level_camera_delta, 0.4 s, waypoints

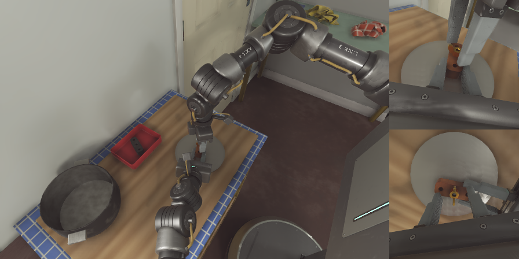R 33 632 443, 0 100 0, 22 0 -97, 45. L 27 657 417, 20 34 92, 98 0 -21, 26. Base. Camera 706, 1 78 63, 100 -2 0

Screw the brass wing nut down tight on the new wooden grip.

R499498501500398500500 L501502500500500500474 B500500500
